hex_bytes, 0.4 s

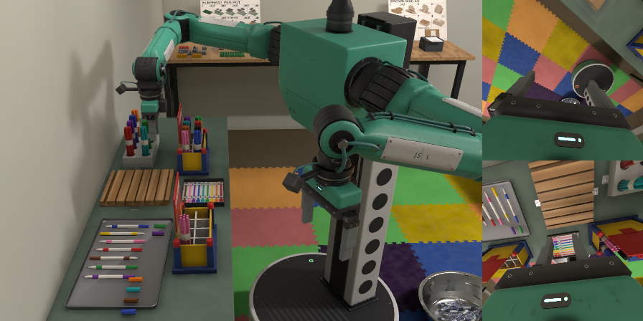R -272 629 1330, 0 100 0, -4 0 100, 38. L 156 529 689, 0 100 0, -44 0 90, 110. Base. Camera 850, 0 48 88, 100 0 0

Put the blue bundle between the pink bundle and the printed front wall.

9F2C4988B800800800A69800800800800800800000800800800
